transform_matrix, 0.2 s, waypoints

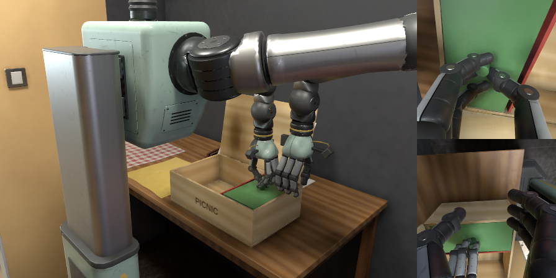R 347 -269 1013, -2 -1 -100, -100 -2 2, 60, tips 0 -39 145, 23 38 147, 0 38 147, -23 38 146. L 404 -111 948, 0 -6 -100, -9 99 -5, 7, tips 0 8 144, 23 0 146, 0 -17 147, -23 0 143. Base. Camera -422 -730 1437, 65 69 -32, 73 -69 0
right matrix: 0.016 -1.000 -0.017 0.347 -1.000 -0.016 -0.010 -0.269 0.009 0.017 -1.000 1.013; gripper: 0.060; thumb: 0.000 -0.039 0.145; index: 0.023 0.038 0.147; middle: 0.000 0.038 0.147; ring: -0.023 0.038 0.146
left matrix: -0.996 -0.087 -0.003 0.404 -0.087 0.995 -0.055 -0.111 0.007 -0.055 -0.998 0.948; gripper: 0.007; thumb: 0.000 0.008 0.144; index: 0.023 0.000 0.146; middle: 0.000 -0.017 0.147; ring: -0.023 0.000 0.143
base: 0.000 0.000 0.000

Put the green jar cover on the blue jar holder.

right matrix: 0.016 -1.000 -0.016 0.347 -1.000 -0.016 -0.010 -0.269 0.010 0.016 -1.000 1.013
left matrix: -0.996 -0.087 0.012 0.402 -0.088 0.994 -0.064 -0.114 -0.006 -0.064 -0.998 0.944; gripper: 0.000; thumb: 0.000 -0.001 0.140; index: 0.023 -0.001 0.147; middle: 0.000 0.000 0.140; ring: -0.023 0.000 0.144
